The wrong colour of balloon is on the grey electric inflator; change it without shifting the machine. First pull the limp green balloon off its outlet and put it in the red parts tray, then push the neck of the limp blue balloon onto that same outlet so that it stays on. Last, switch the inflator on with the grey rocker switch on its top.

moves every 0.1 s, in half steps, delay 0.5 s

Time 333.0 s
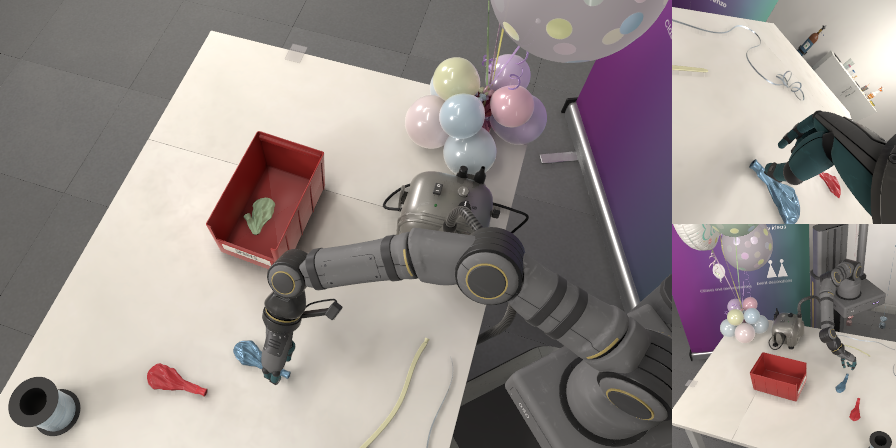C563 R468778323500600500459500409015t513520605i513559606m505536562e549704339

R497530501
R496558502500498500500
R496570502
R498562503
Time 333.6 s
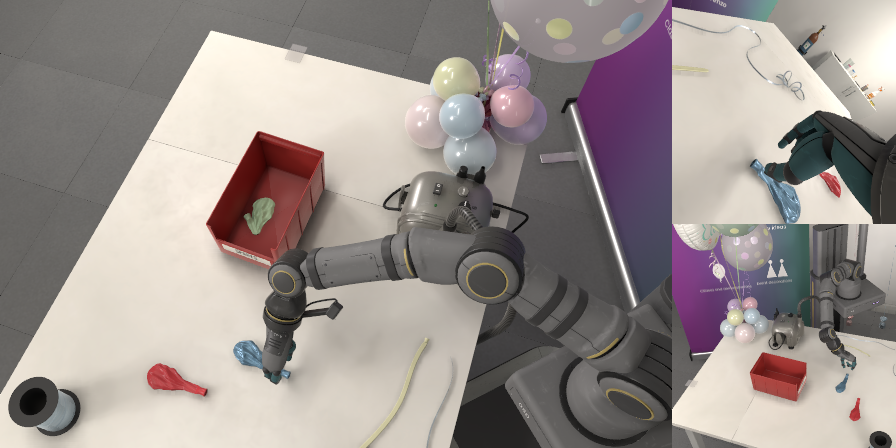C563 R469778323500600500459500409015t513520605i513559606m505536562e549704340

hold
R500514500
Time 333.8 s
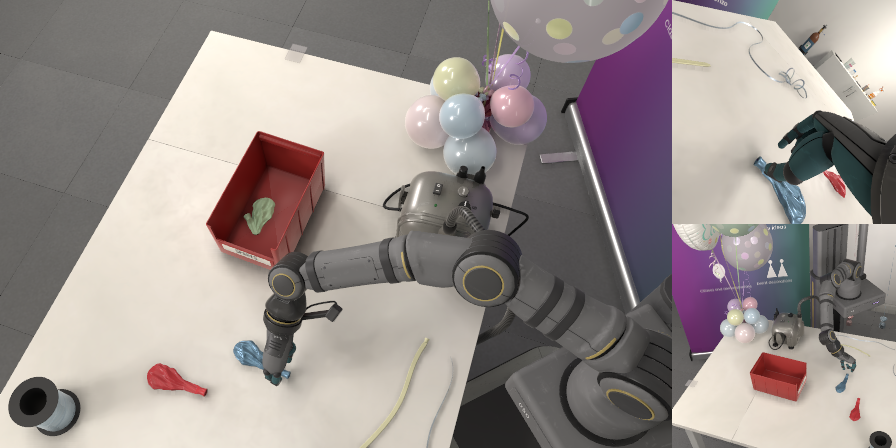C563 R468783323501600500459500409015t513520605i513559606m505536562e548706339

hold
Ri499500500
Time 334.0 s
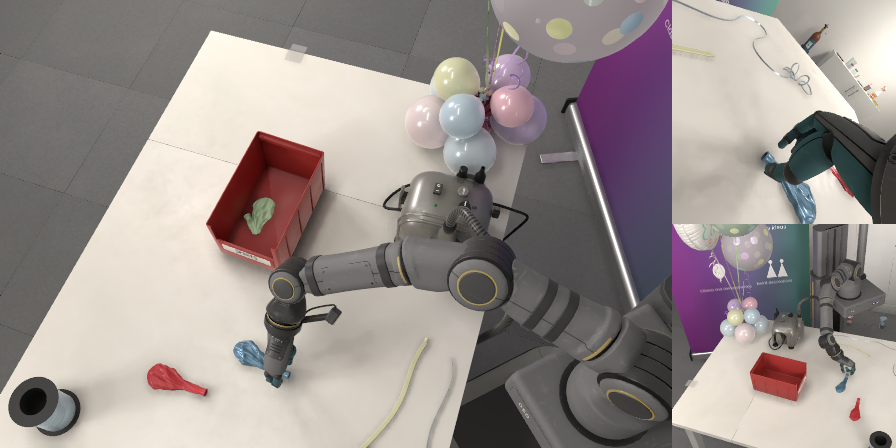C563 R468788323501600499460500408015t513520605i513559606m505536562e547710339

Rt500504500i499497500
Rt500506500i500495500
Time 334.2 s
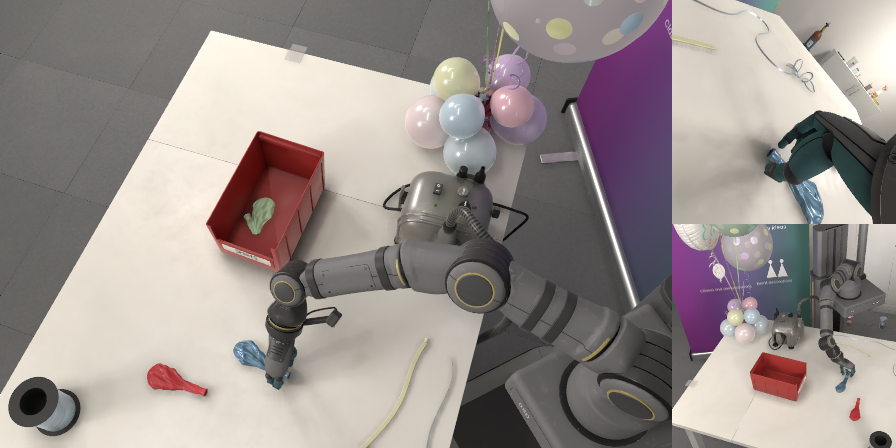C563 R468791324500600500459500409015t513520605i513559606m505536562e547712339

Ri500494500
R500504500t500505500i501494500
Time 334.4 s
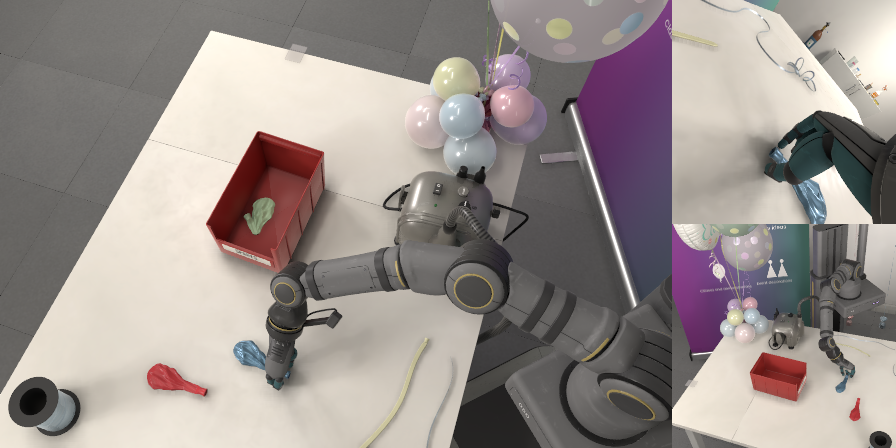C563 R468792324500600500459500409015t513520605i513559605m505536562e546713339

Rt500504500i501493500
Rt500504500i501493500
Rt500505500i501492499
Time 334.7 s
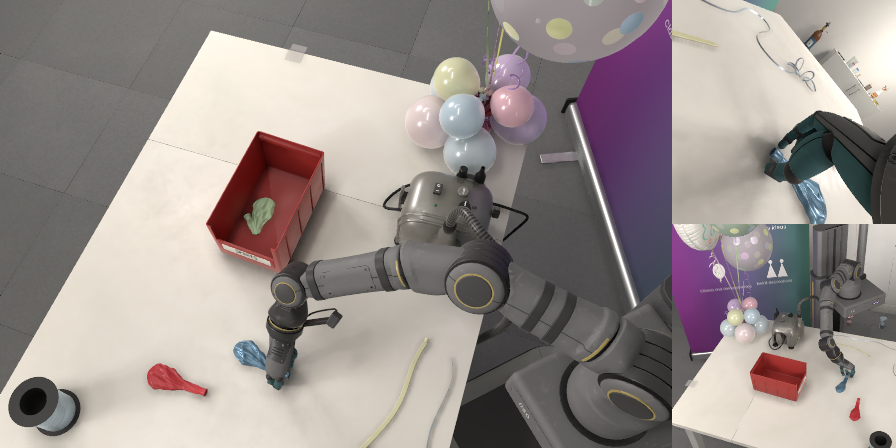C563 R468792324500600500459500409014t513521605i513559605m505536562e546713339

Rt500502499i501494498
Rt500507497i501489496m500500499
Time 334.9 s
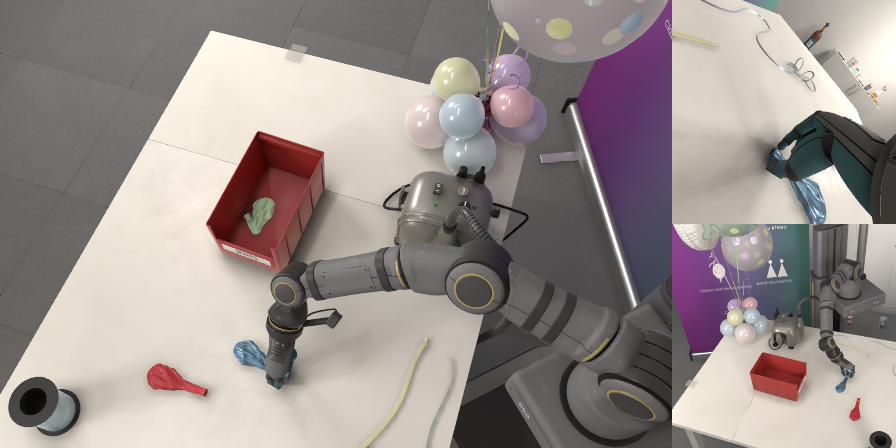C563 R468792323500600500459500409008t513525605i513556606m505536562e546713339

Rt501512495i502486495m500500497
R500502500t501515495i502486495
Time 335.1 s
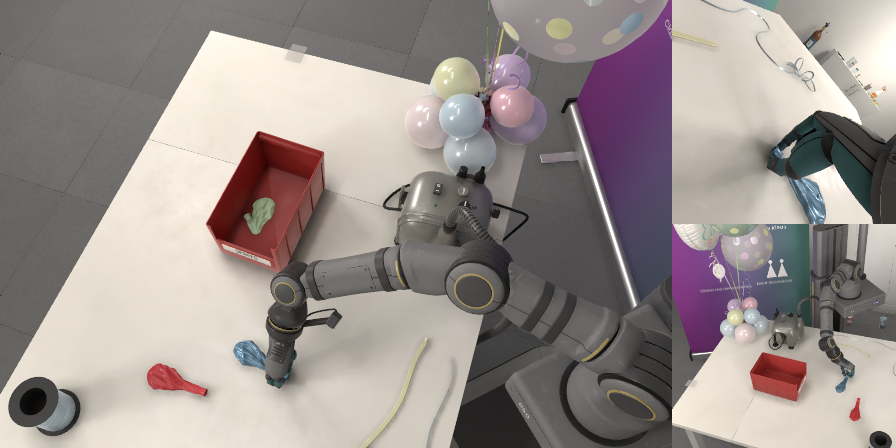C563 R468792323500600500459500409006t513527605i513555606m505536562e546713339

R500490500m500500497
R503474499m500500497
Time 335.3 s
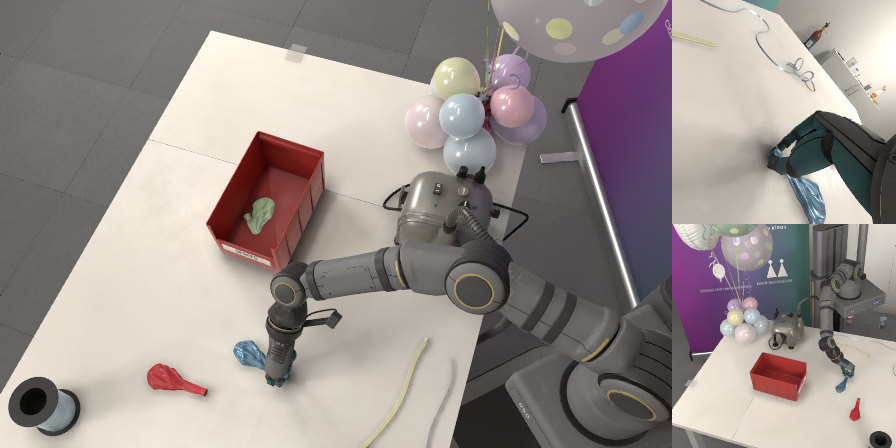C563 R468792323500600500459500409004t513528605i513553607m505536562e546713339

R510446500
R518422498
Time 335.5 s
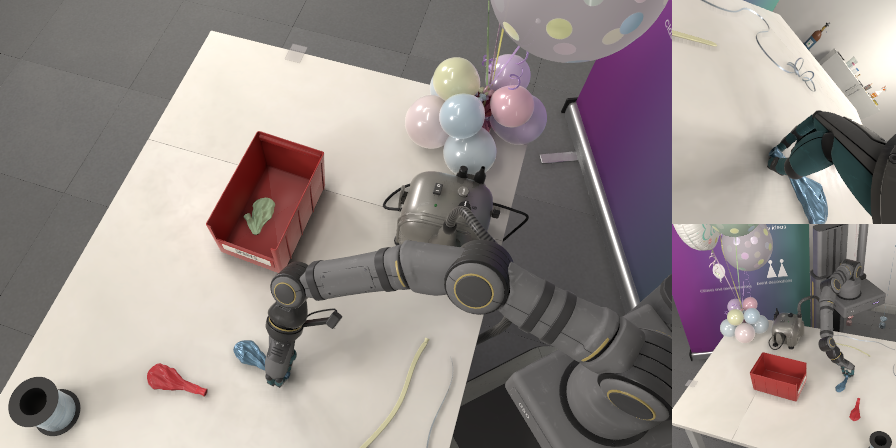C563 R468792323500600500459500409003t513528604i513551605m505536562e546713339

R526404498m500500497
R530400499
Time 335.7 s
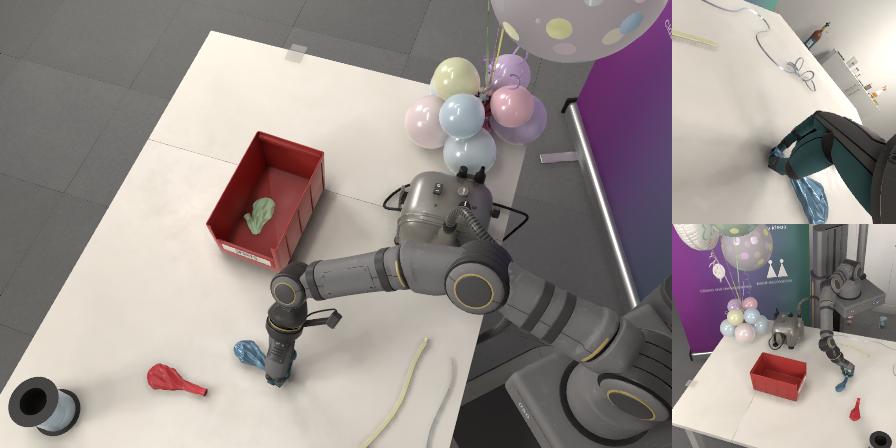C563 R468792323500600500459500409002t513529604i513551605m505537560e546713339

R524424497
Rt502514495m500500498
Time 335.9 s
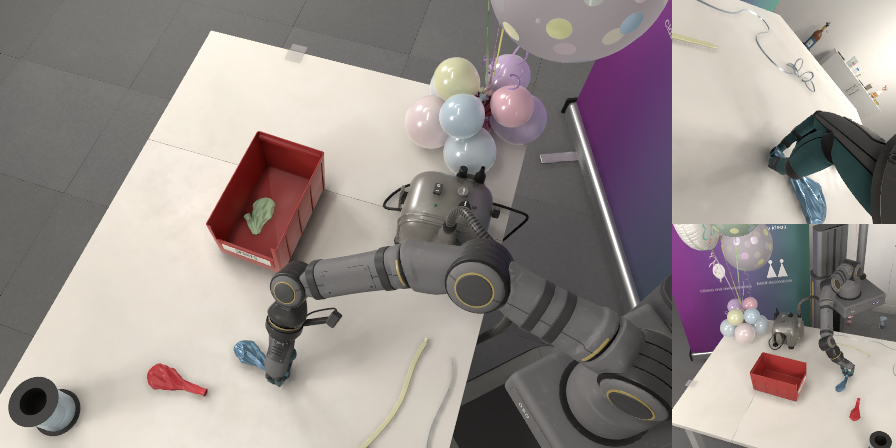C563 R468791324500600500459500409002t513529604i513551605m505537558e547712339

hold
hold
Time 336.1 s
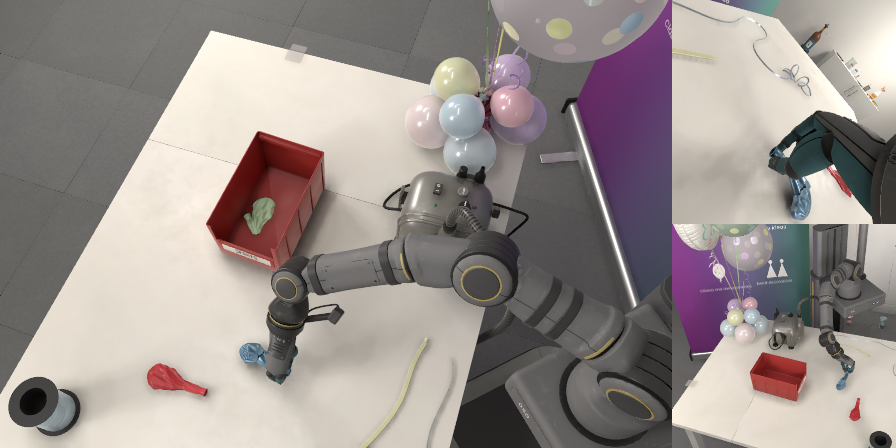C563 R469784323500600500459500409002t512529604i513551605m505537557e548708340

Rm500501499
hold
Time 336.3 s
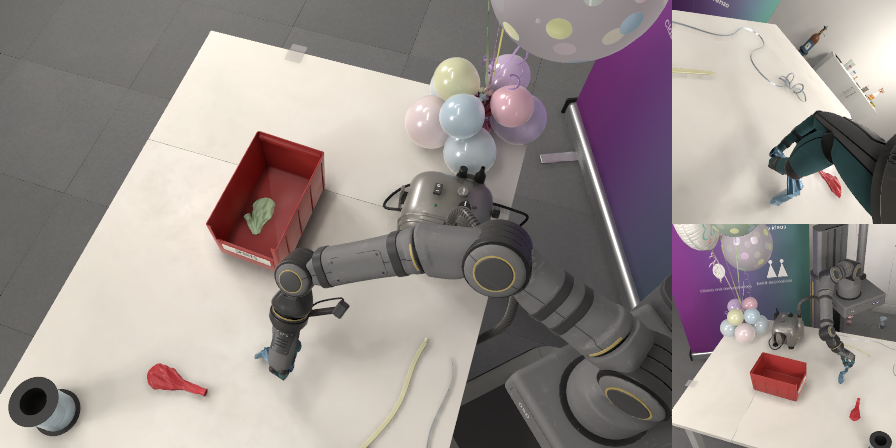C563 R472776323500600500459500409002t512529604i513551605m505537555e551701341

hold
hold
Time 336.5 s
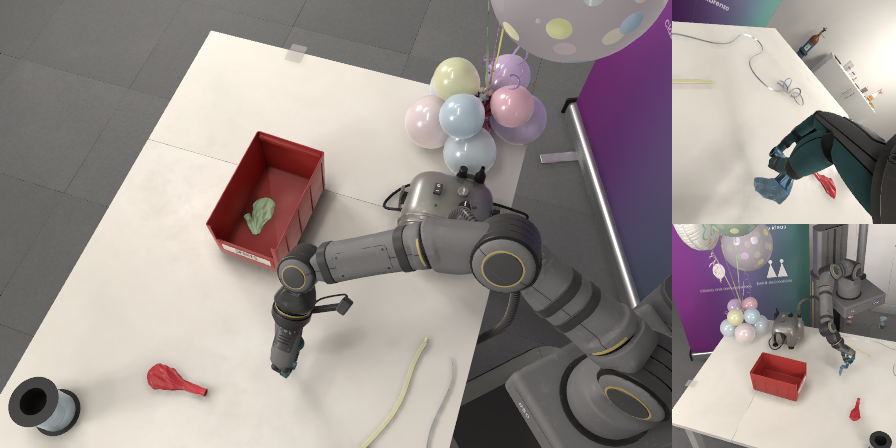C563 R473773323500600500459500409002t513529604i513551605m505537554e553697341

hold
hold
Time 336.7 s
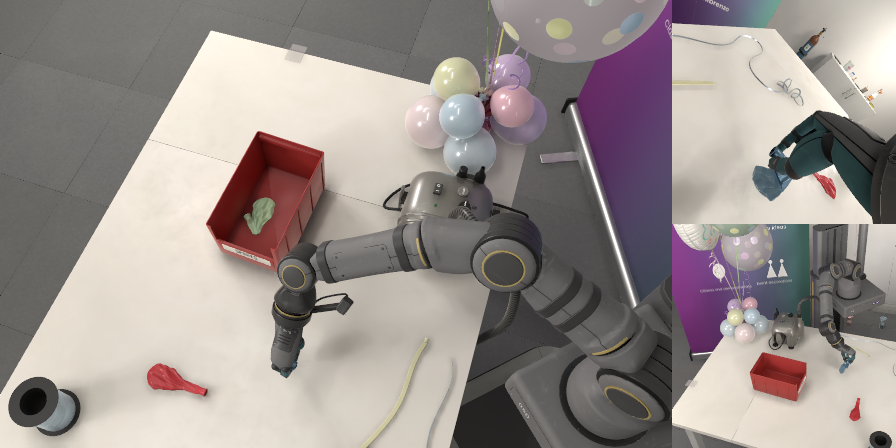C563 R473772323500600500459500409002t513529604i513551605m505537554e553697341

R503478521515500503500
R504458541532502507500
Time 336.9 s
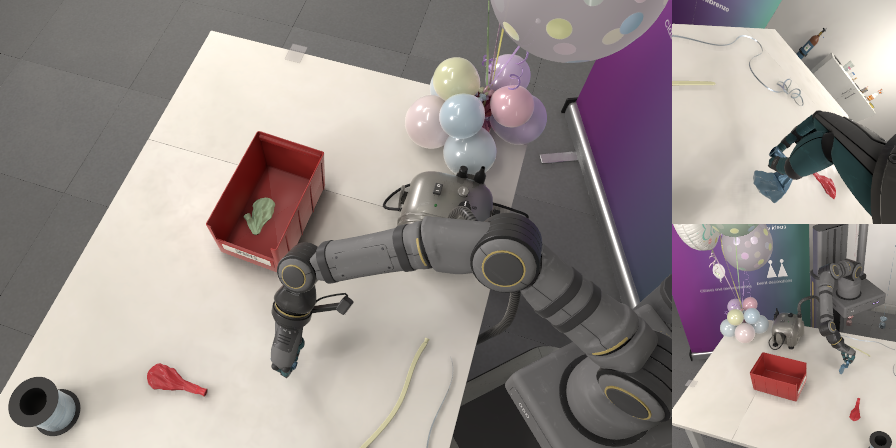C563 R473772323500600500459500409002t513529604i513551605m505538553e553697341

R507442558544502510500
R510436564550502512500
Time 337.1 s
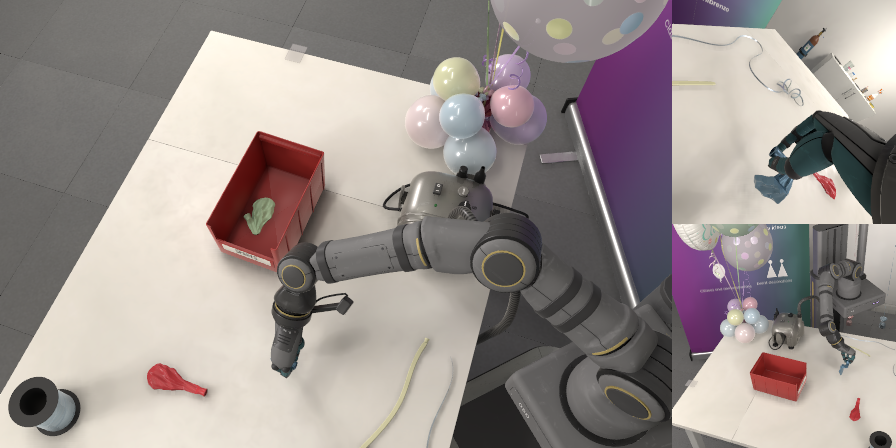C563 R473772323500600500459500409002t513529604i513551605m505538553e553697341

R512434571550504512500
R513434574551504513500
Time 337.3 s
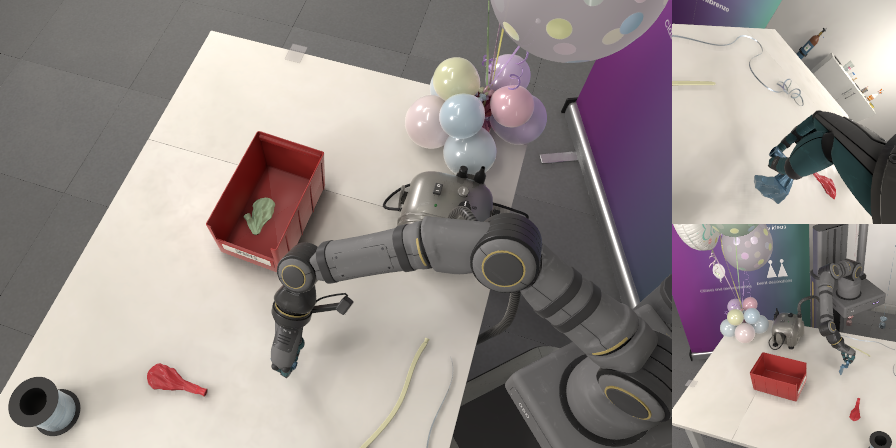C563 R473772323500600500460500409002t513529604i513551605m505538553e553697341

R517436579551506513500
R519438583550506515500
